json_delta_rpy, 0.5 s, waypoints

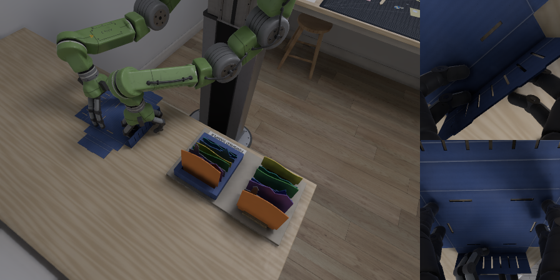R 461 -180 840, -2 33 -94, -100 -5 0, 126, tips 18 -75 146, 18 75 146, -18 74 147, -18 -74 147. L 452 -31 824, -11 1 -99, -78 62 9, 49, tips 18 34 130, 18 -31 131, -18 -32 130, -18 31 130. Base. Camera 811 417 1574, -50 -26 -82, -54 84 6

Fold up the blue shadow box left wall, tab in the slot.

{"right": {"position": {"x": -1.7, "y": 1.0, "z": -7.2}, "rotation": {"roll": 0.6, "pitch": 0.2, "yaw": -0.1}, "grip": 0.94, "thumb": {"thumb_x": 2.0, "thumb_y": 6.8, "thumb_z": 2.9}, "index": {"index_x": 0.0, "index_y": -17.7, "index_z": 5.6}}, "left": {"position": {"x": -0.7, "y": 4.1, "z": 5.0}, "rotation": {"roll": -1.5, "pitch": -2.4, "yaw": -3.7}, "grip": 0.35, "thumb": {"thumb_x": 0.8, "thumb_y": -5.1, "thumb_z": -0.9}, "index": {"index_x": 0.0, "index_y": -0.7, "index_z": 0.3}, "middle": {"middle_x": 0.0, "middle_y": -0.4, "middle_z": 0.6}, "ring": {"ring_x": 0.0, "ring_y": -0.3, "ring_z": -0.1}}, "base": {"forward": -0.1, "left": 0.3, "turn_left": 0.0}}
